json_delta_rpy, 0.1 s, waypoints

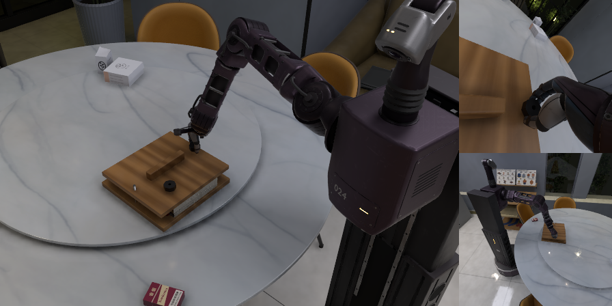R 102 -629 85, 0 0 -100, -35 -94 0, 26, tips 12 18 104, 20 58 106, 5 57 105, -8 35 47, -18 35 43. Base. Camera 690 395 1020, -45 -63 -63, -83 56 2

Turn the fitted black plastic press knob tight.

{"arm": {"position": {"x": 1.5, "y": -1.6, "z": 0.5}, "rotation": {"roll": 0.0, "pitch": -0.1, "yaw": -28.5}, "grip": 0.14, "thumb": {"thumb_x": 6.0, "thumb_y": 29.4, "thumb_z": -10.5}, "index": {"index_x": -2.6, "index_y": -15.6, "index_z": -5.0}, "middle": {"middle_x": -1.1, "middle_y": -12.1, "middle_z": -5.0}, "ring": {"ring_x": 0.0, "ring_y": 0.6, "ring_z": -0.6}, "little": {"little_x": 0.2, "little_y": 0.5, "little_z": 0.0}}, "base": {"forward": -0.1, "left": 0.0, "turn_left": 0.0}}
